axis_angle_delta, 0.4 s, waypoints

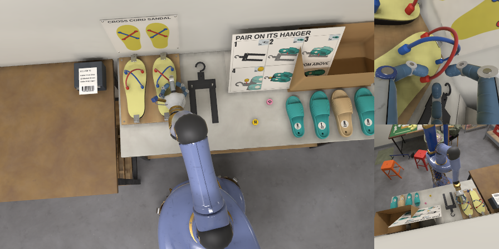R 651 -70 823, 90 -21 -38, 0 -89 46, 33, tips 0 -24 133, 22 12 133, -21 12 133. Base. Camera 230 20 2160, 16 -6 -98, -37 -93 -1

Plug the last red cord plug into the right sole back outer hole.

position: -4.0 0.8 3.9; gripper: 5.0; thumb: 0.0 -0.9 0.1; index: 0.7 0.4 0.1; middle: -0.8 0.4 0.1
base: 0.0 0.0 0.0
